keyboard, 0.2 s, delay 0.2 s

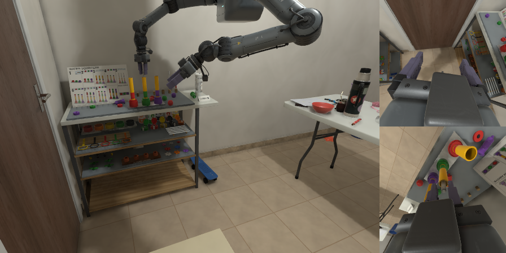R -323 251 1474, -1 100 0, -93 -1 36, 27. L -86 202 925, -78 62 -5, -6 0 100, 94. Base. Camera 1326, 0 41 91, 100 0 0

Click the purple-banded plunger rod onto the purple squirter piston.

R> d13 r13 w33
